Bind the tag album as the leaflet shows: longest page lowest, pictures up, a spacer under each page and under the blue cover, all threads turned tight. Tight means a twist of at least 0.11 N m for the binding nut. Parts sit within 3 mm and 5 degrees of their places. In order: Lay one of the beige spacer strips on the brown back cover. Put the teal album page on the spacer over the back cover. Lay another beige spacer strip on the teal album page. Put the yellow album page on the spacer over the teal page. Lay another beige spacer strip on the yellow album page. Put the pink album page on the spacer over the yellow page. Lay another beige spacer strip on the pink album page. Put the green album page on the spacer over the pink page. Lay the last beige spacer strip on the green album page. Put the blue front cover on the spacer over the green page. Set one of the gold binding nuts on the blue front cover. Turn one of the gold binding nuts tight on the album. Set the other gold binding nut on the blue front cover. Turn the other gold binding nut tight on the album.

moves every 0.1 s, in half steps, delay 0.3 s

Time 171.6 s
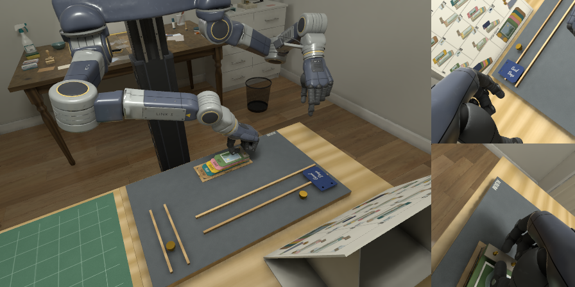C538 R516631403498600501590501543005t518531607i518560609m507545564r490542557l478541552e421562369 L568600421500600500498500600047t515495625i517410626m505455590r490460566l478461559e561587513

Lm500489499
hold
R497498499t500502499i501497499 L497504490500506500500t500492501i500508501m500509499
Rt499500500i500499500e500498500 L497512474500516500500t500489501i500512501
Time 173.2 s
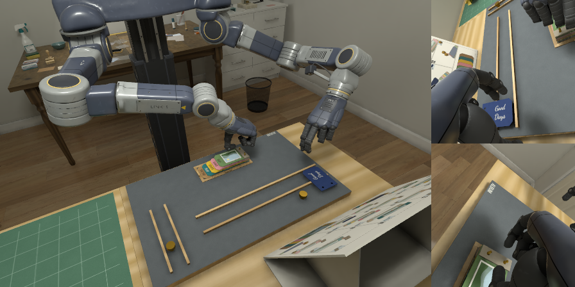C538 R513624401498600501592501540016t518525607i517569608m507544573r490540564l479539558e417556368 L567617392500600501573500568068t515494624i524411626m506412625r490460566l479461559e567582479

R419466471500556500500e424436516 L498520480499510498500t500502500
R420468470500558500500e427450521 L499510494
R422466469500556500500e422476522
R419466468500556500500e414516519 L499498503500500500500
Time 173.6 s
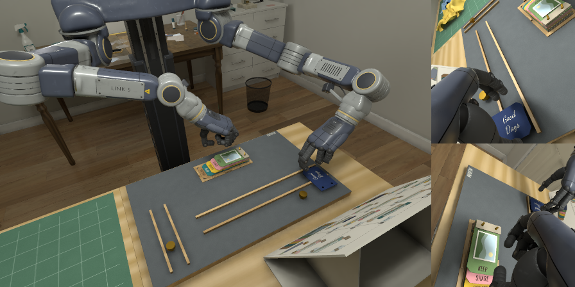C538 R496615394500600501600500507016t517525606i517569608m507544574r490540566l479539559e399541368 L567624380500600501590500543067t515493624i523411626m506412625r490460566l479461559e563577459

R418466466498554501500e417534520
R417466464498550501500e420536525
R426468468501540502500e429520529
R440474477501526502500e444524527
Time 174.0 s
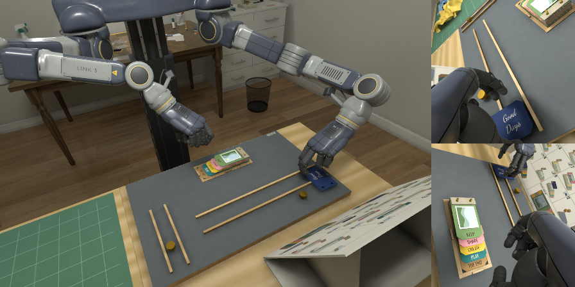C538 R479608387501600500594499465016t517525606i517569608m507544574r490540566l479539559e380536373 L567626380500600501591500542068t515494624i523411626m506412625r490460566l479461559e563577457

R460484486499514503500e459530517
R483492494
hold
R501500502
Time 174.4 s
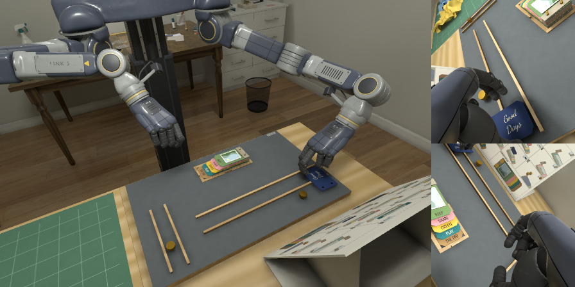C538 R463601380501600500579499439016t517525606i517569608m507544574r490540566l479539559e364542379 L567625380500600501591500542068t515494624i523411626m506412625r490460566l479461559e563577457

hold
hold
hold
hold
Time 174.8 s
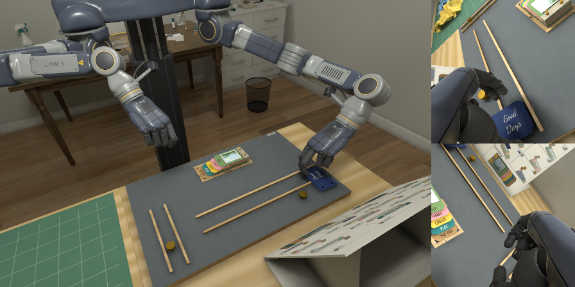C538 R461600379500600499578500437016t517525606i517569608m507544574r490540566l479539559e362544380 L567626379500600501591500542068t515494624i523411626m506412625r490460566l479461559e563577457

hold
R499500503 L499508503
L499518503
L499524503
L501522502
L501518502
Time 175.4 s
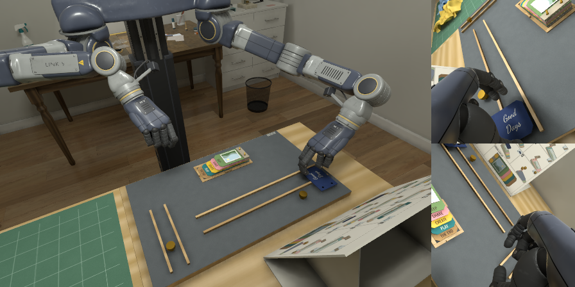C538 R461600379500600499578500437016t517525606i517569608m507544574r490540566l479539559e362544380 L567626380500600501591500542068t515494624i523411626m506412625r490460566l479461559e563577457

L499514503
L498508501
L498504501
hold
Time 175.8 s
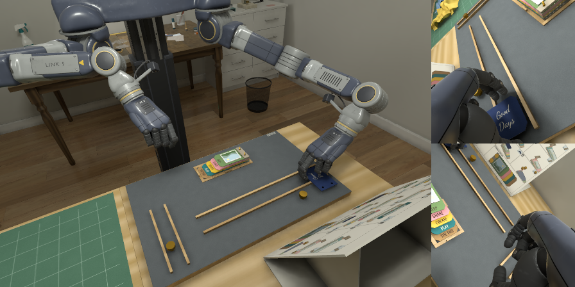C538 R461600379500600499578500437016t517525606i517569608m507544574r490540566l479539559e362544380 L567631380500600501591500542068t515494624i523411626m506412625r490460566l479461559e562579456

hold
hold
Lt500495500i500504500m500505500
hold
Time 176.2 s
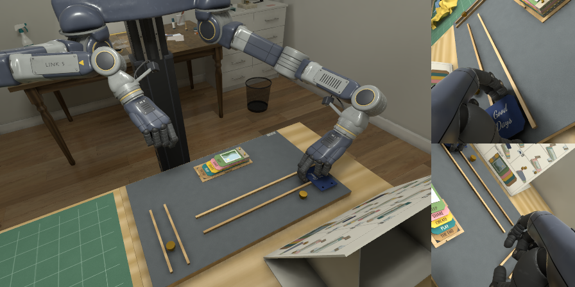C538 R461600379500600499578500437016t517525606i517569608m507544574r490540566l479539559e362544380 L567633380500600501591500542068t515494624i523411626m506412625r490460566l479461559e561579456

Li500504500m500505500
Lt500496500i500504500m500505500
Lt500496500i500504500m500505500
Lt500501500i500504500m500501500
Li500504500m500499500
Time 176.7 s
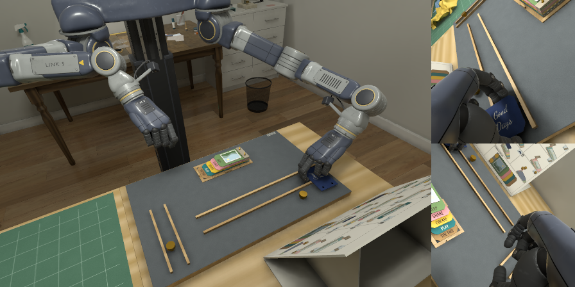C538 R461600379500600499578500437016t517525606i517569608m507544574r490540566l479539559e362544380 L567633380500600501591500542059t515490624i523416626m506417625r490460566l479461559e561579456

Lt500498500i500501500m500501500
Lt500492500i500501500m500504500r500500499l500500499
Lt501487499i500503499m500506499r500500497l500500497
Lt501487499i500505499
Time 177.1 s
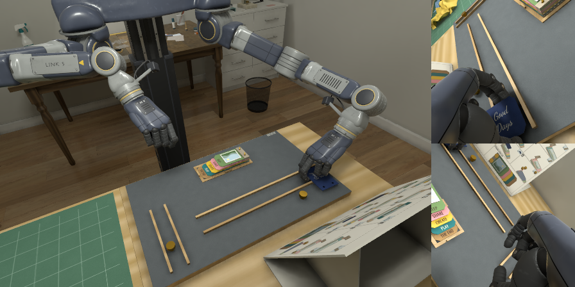C538 R461600379500600499578500437016t517525606i517569608m507544574r490540566l479539559e362544380 L567633380500600501591500542057t515491624i524420626m506418625r490460566l479461559e561579456

Li500506500m500507499r500500497l501500497
Lt500488499i499506500r500500497
Li499506500m500507499l501499498
Lt500491499i500507499m500508499r500500497l500499498
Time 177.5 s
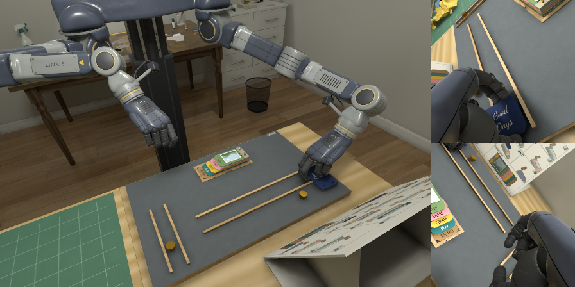C538 R461600379500600499578500437016t517525606i517569608m507544574r490540566l479539559e362544380 L567633380500600501591500542053t516487624i524420625m506420625r490460563l479461557e561579456

Lt500495500i500503500m500504500r500500499l500500499
R501498502 Lt500499500i500499500m500499500r500500501l500501501
Lt500501500i500497500m500498500
L500504504498500501500t500503500i500496500m500497499
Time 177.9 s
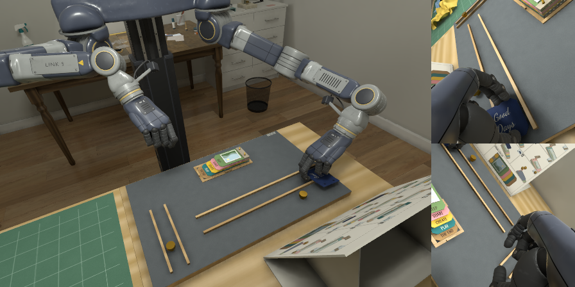C538 R461600379500600499578500437016t517525606i517569608m507544574r490540566l479539559e362544380 L567632379500600501591500542045t516483624i524423625m506422626r490460560l479460554e561579456

Lt500505500i500495500m500496500
Lt500511500i500492500m500493500r500500502l500500501
Lt499513500i500493500m500494500l500500503
Lt498512500r500500502
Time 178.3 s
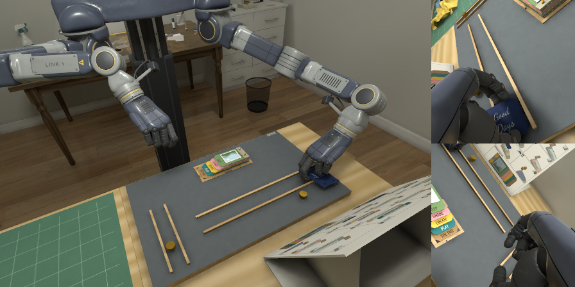C538 R461600379500600500578500437016t517525606i517569608m507544574r490540566l479539559e363544380 L567632380500600500591500542048t516483624i524420626m506419625r490460561l479461555e561579456

L498498501t499504500r500500502l500500503
Lt500499500r500500502
L498490501
L499478503r500499501
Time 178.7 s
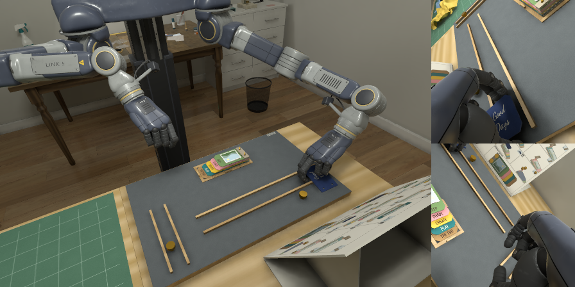C538 R461600379500600500578500437016t517525606i517569608m507544574r490540566l479539559e363544380 L567633380500600500591500542070t515497624i524412626m506412625r490460564l479461558e561580457

L499470503t500499500
L499470503
L499478503
hold
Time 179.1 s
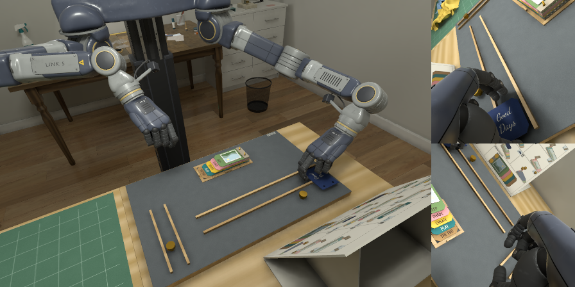C538 R461600379500600499578500437016t517525606i517569608m507544574r490540566l479539559e363544380 L567631380500600500591500542068t515495624i524412626m506412625r490460565l478461559e562579457

L497496502
hold
hold
hold
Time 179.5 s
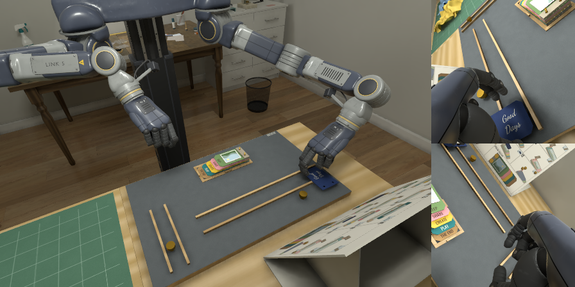C538 R461600379500600499578500437016t517525606i517569608m507544574r490540566l479539559e363544380 L567627380500600500591500542068t515495624i524412626m506412625r490460566l478461559e562578457

hold
hold
hold
hold
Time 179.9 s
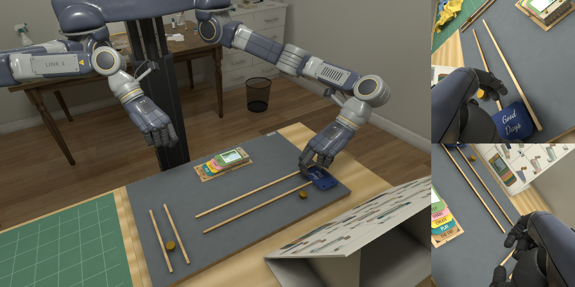C538 R461600379500600499578500437016t517525606i517569608m507544574r490540566l479539559e363544380 L567626380500600500591500542068t515495624i524412626m506412625r490460566l478461559e562578457

L499496503
L501488502
L501480502
L501492502500498500500
L501510502
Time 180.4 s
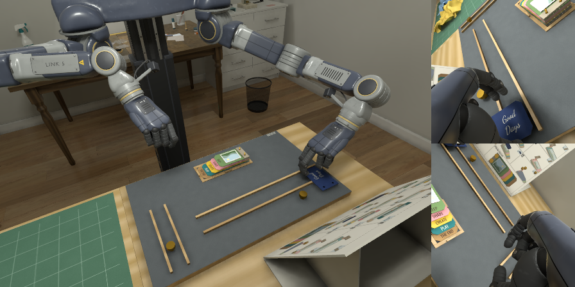C538 R461600379500600499578500437016t517525606i517569608m507544574r490540566l479539559e363544380 L567626380500600500591500542068t515495624i524412626m506412625r490460566l478461559e562578457

hold
hold
hold
L498510504501500497500
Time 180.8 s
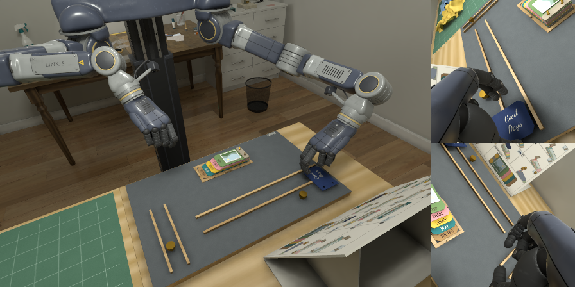C538 R461600379500600499578500437016t517525606i517569608m507544574r490540566l479539559e363544380 L568625380500600500590500543068t515495624i524412626m506412625r490460566l478461559e562577457

L498520504
L499522503
L498520501
L498516501
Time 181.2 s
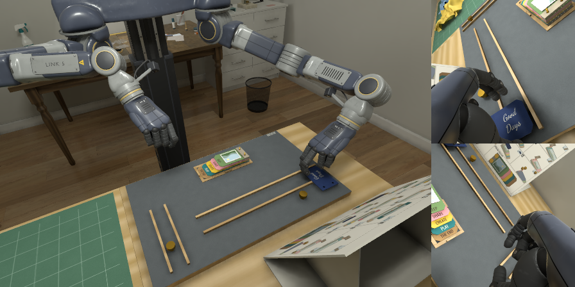C538 R461600379500600499578500437016t517525606i517569608m507544574r490540566l479539559e363544380 L568627380501600500590499543068t515495624i524412626m506412625r490460566l478461559e562578457

L499512503
L499508503
L499506503
hold
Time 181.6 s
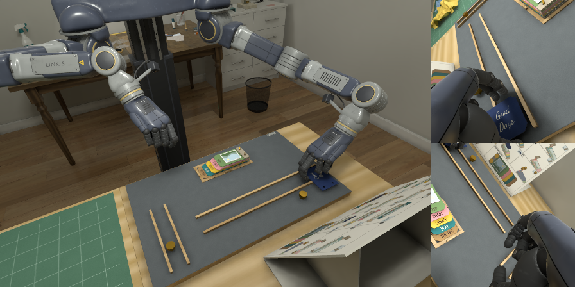C538 R461600379500600499578500437016t517525606i517569608m507544574r490540566l479539559e363544380 L567631380501600500590499543068t515495624i524412626m506412625r490460566l478461559e561580457

hold
L498498501
hold
Lt500495500i500504500m500504500
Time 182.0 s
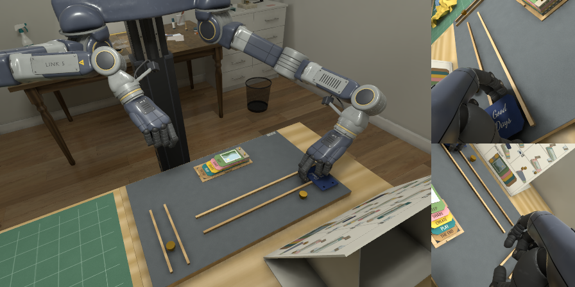C538 R461600379500600499578500437016t517525606i517569608m507544574r490540566l479539559e363544380 L568633380501600500590499543068t515495624i524412626m506412625r490460566l478461559e561580457

Lm500505500
Lt500495500i500504500m500505500
Lt500495500i500505500m500505500
Lm500505500
Lt499501500i500505500m501500500
Lt500497500i500501500m500501500
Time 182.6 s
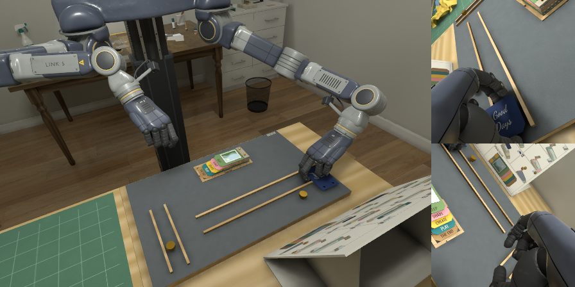C538 R461600379500600499578500437016t517525606i517569608m507544574r490540566l479539559e363544380 L568633380501600500590499543058t516490624i524416626m506417625r490460566l478461559e561580457

Lt500492500i500502500m500503500r500500499l500499499
Lt501487499i500503500m500506499r500500497l501500497
Lt501487499i499505500l501499497
Li499506499m500507498r500500497
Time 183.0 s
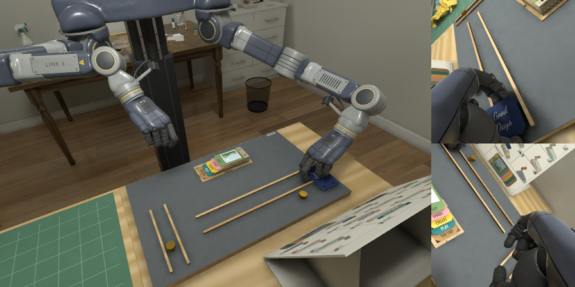C538 R461600379500600499578500437016t517525606i517569608m507544574r490540566l479539559e363544380 L568633380501600500590499543056t515490624i524419626m506419626r490460566l478461559e561580457

Li499507499r500500497l501500498
Ll500500498
Lr500500497l500500498
hold
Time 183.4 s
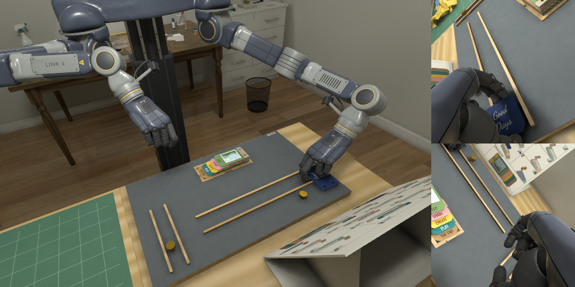C538 R461600379500600499578500437016t517525606i517569608m507544574r490540566l479539559e363544380 L568633380501600500590499543054t516488624i523419625m506419625r490460562l479460556e561580457

L499496503i500505500m500506499r499499497l500499498
L497482502e506488499
L493464504500498500500e511484507
L477446508500484500500i500506499r500499499l500499498
L457440513500470500500
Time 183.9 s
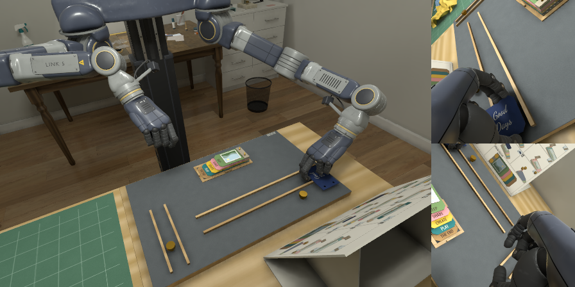C538 R461600379500600500578500437016t517525606i517569608m507544574r490540566l479539559e363544380 L568633380501600500590499543054t516488624i524419625m506419625r490459558l479460553e561580457

L439458519500456500500
L425478522500448500500r500499499
L416492523500442500500e499536570
L416496523501438502500
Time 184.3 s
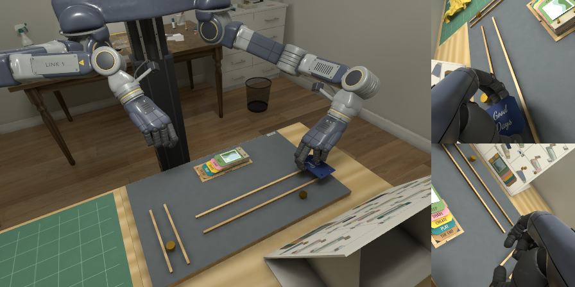C538 R461600379500600500578500437016t517525606i517569608m507544574r490540566l479539559e362544380 L561622382501600500582499557054t516488624i524419625m507419625r490458557l478459551e565580464

L416498523499438503500
L418498522498438501500
L418498522500436500500
L418500522501436502500
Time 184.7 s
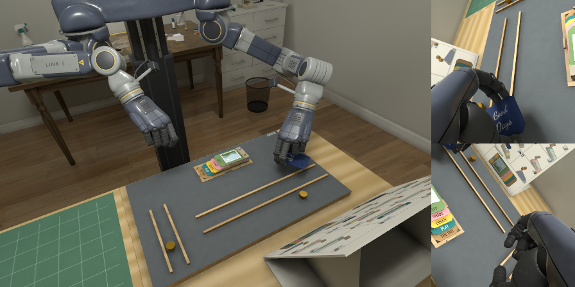C538 R461600379500600499578500437016t517525606i517569608m507544574r490540566l479539559e363544380 L544620386501600501550498587054t516488624i524420625m507419625r490458556l478458551e565588480

L416500523500436500500
L414498524500436500500
L413500522498440501500
L413506522499446498500
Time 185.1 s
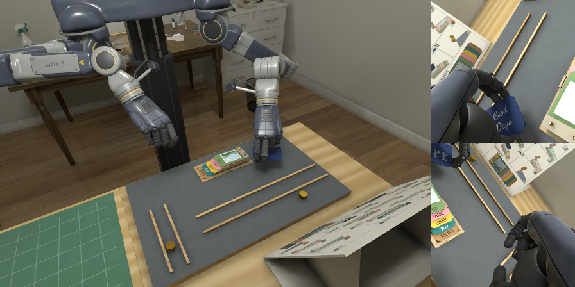C538 R461600379500600499578500437016t517525606i517569608m507544574r490540566l479539559e363544380 L526620391500600501504499600054t516488624i524420625m507419625r490458556l478458551e561594483

L432516518500460500500
L457524513500478500500
L479520507502490499500
hold
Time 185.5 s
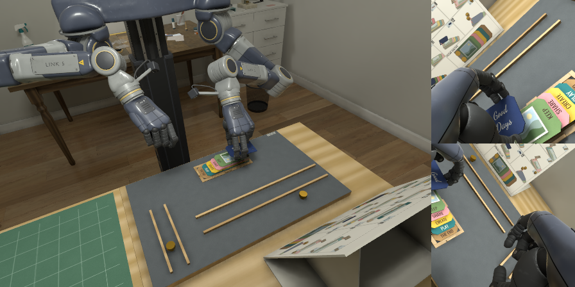C538 R461600379500600499578500437016t517525606i517569608m507544574r490540566l479539559e363544380 L507621396500600500463500593054t516488624i524420625m507419625r490458556l478458551e553601469

hold
hold
hold
hold
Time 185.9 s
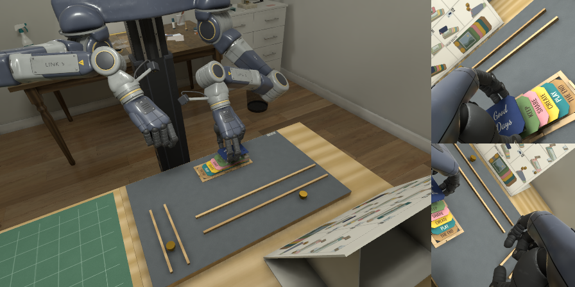C538 R461600379500600499578500437016t517525606i517569608m507544574r490540566l479539559e363544380 L503624397500600500456500590054t516488624i524420625m507419625r490458556l478458551e549604465

hold
L501500502
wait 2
L501502502503498498500
L501506502504498495500
L501506502502498496500
L501506502
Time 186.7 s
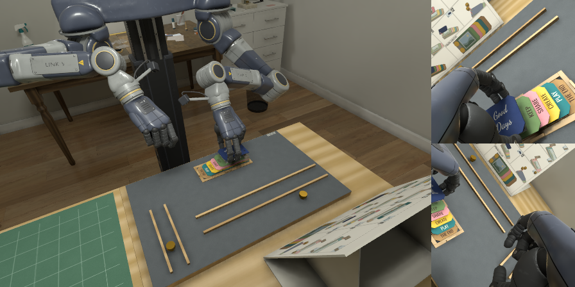C538 R461600379500600500578500437016t517525606i517569608m507544574r490540566l479539559e363544380 L503624397500600500456500590054t516488624i524420625m507419625r490458556l478458551e549604465

L499508503
L499510503
L501508502
L501508502
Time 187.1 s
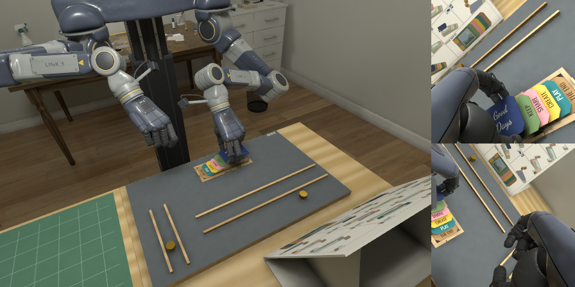C538 R461600379500600500578500437016t517525606i517569608m507544574r490540566l479539559e363544380 L504626397502600503455499589054t516488624i524420625m507419625r490458556l478458551e549604464

Le504496500
hold
hold
hold
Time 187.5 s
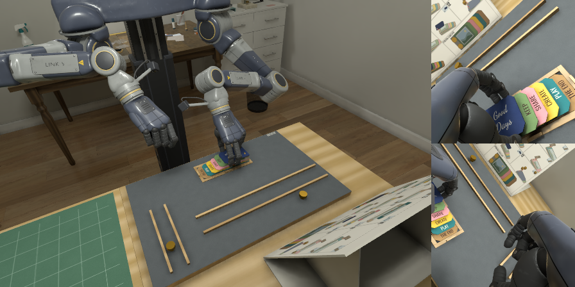C538 R461600379500600500578500437016t517525606i517569608m507544574r490540566l479539559e363544380 L504628397502600503455499589054t516488624i524420625m507419625r490458556l478458551e548604465

Lt501494500i499503500m500503500
L501500502t501500500i500501500m500501500
Lt500501500i500498500m500499500
L499498503t500502500i500497500m500497500
L498496501t499503500i500496500m500496500
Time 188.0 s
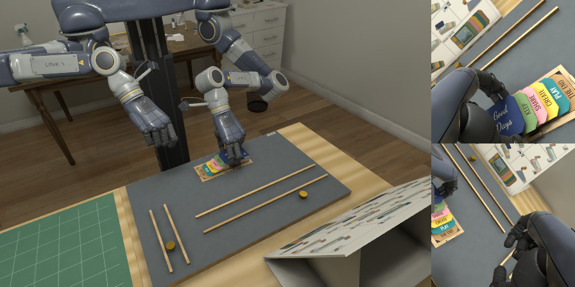C538 R461600379500600499578500437016t517525606i517569608m507544574r490540566l479539559e363544380 L504628397502600503455499589055t516489625i524419625m507419625r490458556l478458551e549604465

L498492501i500497500
L501482502i500498500m500498500r500500503l500501503
L499472503r500501504
L499462503r500503504l501502506
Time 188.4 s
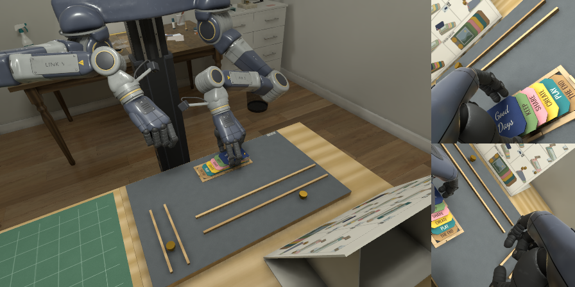C538 R461600379500600499578500437016t517525606i517569608m507544574r490540566l479539559e363544380 L504628397502600503455499589061t516491625i524416625m507416625r490458556l478458551e549604464

L499458503r500501505l500501504
L499472503r500501505l500500503
Lr500500504l500500502
hold
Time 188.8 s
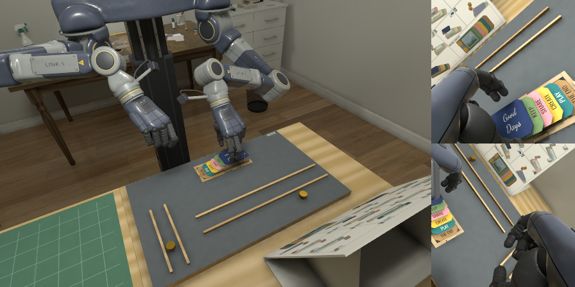C538 R461600379500600499578500437016t517525606i517569608m507544574r490540566l479539559e363544380 L504621397502600503455499589063t515493625i524415625m507415625r490460561l478460556e549602461

Lr500500502l501500501
Lr500500501l501500501
Lt500502500i499496501m499505499
Lt499508500i496490501m498519490
Lt500514500i494485500m499537470
Lt500516499i494485498m500534456
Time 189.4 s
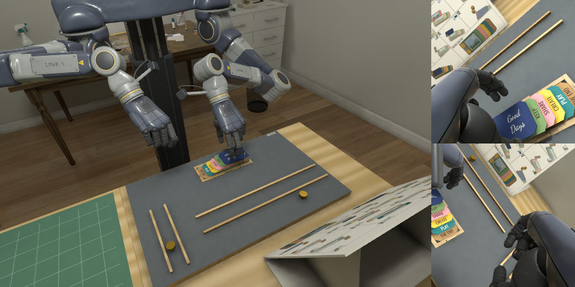C538 R461600379500600500578500437016t517525606i517569608m507544574r490540566l479539559e363544380 L504619397502600503455499589063t515493625i524414625m507414625r490460566l479460559e549601459

Lt500511498i495491497m502519463
hold
Lm500501493
hold
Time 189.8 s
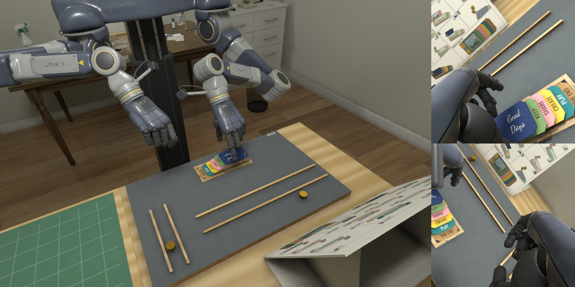C538 R461600379500600500578500437016t517525606i517569608m507544574r490540566l479539559e363544380 L504619397502600503455499589066t515504625i519400626m505446604r490460566l479461559e549601459

Lm500500499
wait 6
R480500498 Lt501488501i500514502
R459500493 L498498497t501484501i500519502
R437498490 L488498479500502500500t500485501i500516501
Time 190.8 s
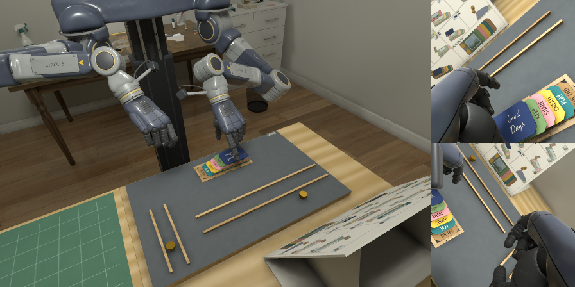C538 R461600379500600500578500437016t517525606i517569608m507544574r490540566l479539559e363544380 L504619397502600503455499589072t515512623i515394623m506457574r490460566l479461559e549601459

R420498486e414506579 L476500458t500487500i500513500
R409500483e413506598 L466504437498504501500t500486500i500512500
R408500481502500499500e421512608 L458506418498506501500t500487500i500512500e473476437
R411500482e436516609 L454506409498508501500t500489500i500510500e467472431
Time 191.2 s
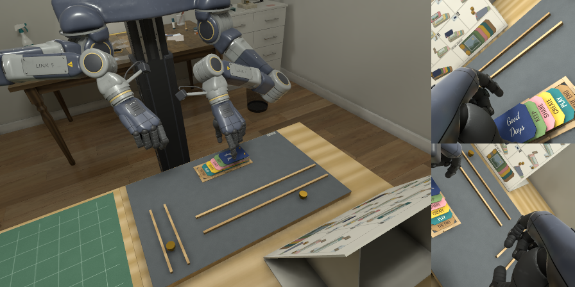C538 R453600377500600499578500437016t517525606i517569608m507544574r490540566l479539559e353546387 L503619395502600503456499590048t516497624i515412625m506457574r490460566l479461559e548601457

R414498483 L453504407498508501500t500492500i500505500e460472435
R427498485 L453504407497508502500t500498500i500503500e456474440
R444498491 L452504408497508502500t500498500e454472444
R470500496 L453506407497508502500t500498499i500505499m500500499e450470446
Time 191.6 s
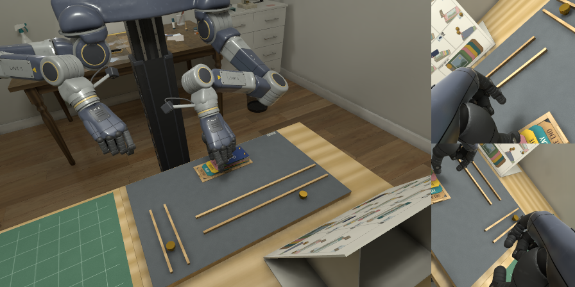C538 R433600373501600500578499437016t517525606i517569608m507544574r490540566l479539559e336548410 L494620378502600503459498591025t515482624i515426625m506457574r490460566l479461559e542596444

L453504407497508502500t500498500i500501500m500499500
L453504407497508502500t500497499i500503499m500500499
L453504407497508502500t500501500i500498500m500500501
L455506410497508502500t500501500
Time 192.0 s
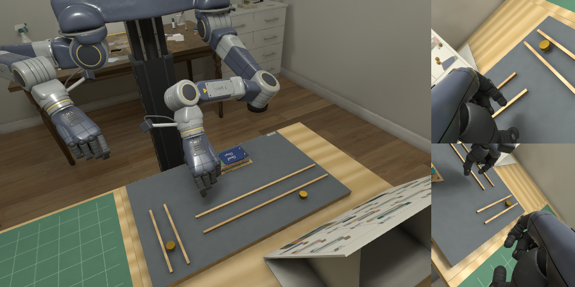C538 R420600370501600500578499437016t517525606i517569608m507544574r490540566l479539559e331551424 L483621357501600502465499594019t515477624i515430625m506457574r490460566l479461559e532589431

L459506417497506502500i499498501
L468506436
L478508457496502500500
L491506480i500501500
